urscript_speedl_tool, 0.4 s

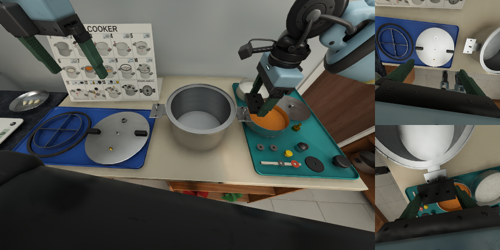R 212 261 282, 0 100 1, 6 -1 100, 79. L -247 151 268, 0 100 0, 98 0 -18, 110. Base. Camera 422, 0 80 60, 100 0 0

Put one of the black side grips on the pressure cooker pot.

speedl(in_tool([0.039, 0.004, 0.043, 0.00, 0.00, -0.04]), a=5) # right
rq_move(94) # right
speedl(in_tool([0.000, 0.000, 0.000, 0.00, 0.00, 0.00]), a=5) # left
rq_move(0) # left
set_base([0.000, 0.000, 0.000])
